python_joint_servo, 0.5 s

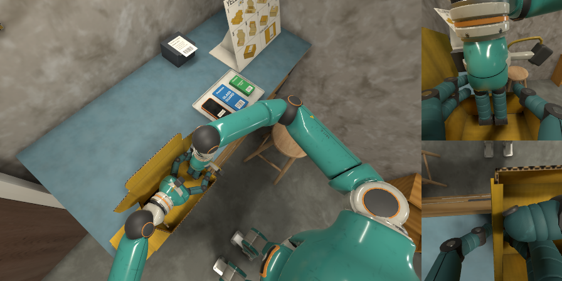R joints 93 50 -57 104 84 -99 -18, 485 -103 875, -1 1 -100, 1 100 1, 5, tips 0 -6 144, 12 16 145, -12 16 146. L joints 74 47 -46 104 109 -39 38, 484 -81 950, 1 -95 -30, -99 4 -14, 66, tips 0 42 145, 12 -41 147, -12 -41 146. Torso joints 408. Base. Camera 385 80 1552, 19 -39 -90, -78 -62 11
right.servo_j([1.623, 0.875, -0.995, 1.809, 1.472, -1.733, -0.310])
right.gripper.move(0.005)
right.move_thumb(0.000, -0.006, 0.144)
right.move_index(0.012, 0.016, 0.145)
right.move_middle(-0.012, 0.016, 0.146)
left.servo_j([1.285, 0.823, -0.812, 1.823, 1.910, -0.678, 0.669])
left.gripper.move(0.066)
left.move_thumb(0.000, 0.042, 0.145)
left.move_index(0.012, -0.041, 0.147)
left.move_middle(-0.012, -0.041, 0.146)
torso.move(0.408)
base.move(0.000, 0.000, 0.000)

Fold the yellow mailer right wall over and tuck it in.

right.servo_j([1.625, 0.878, -0.992, 1.811, 1.473, -1.733, -0.310])
right.gripper.move(0.000)
right.move_thumb(0.000, 0.004, 0.139)
right.move_index(0.012, 0.008, 0.142)
right.move_middle(-0.012, 0.007, 0.142)
left.servo_j([1.285, 0.781, -0.860, 1.790, 1.884, -0.638, 0.647])
torso.move(0.406)
